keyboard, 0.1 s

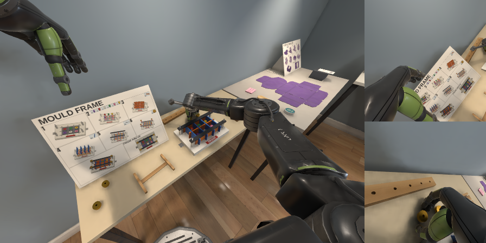R 48 531 613, 1 100 2, 20 -2 98, 38, tips 15 20 124, 23 73 125, 6 74 125, -10 40 66, -21 39 59. L -244 122 281, 0 100 0, 29 0 -96, 96, tips 15 12 123, 21 -106 124, 4 -106 125, -13 -107 122, -28 -104 102. Base. Camera 546, 0 68 74, 100 0 0

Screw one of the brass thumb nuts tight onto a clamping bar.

R> f2 x8
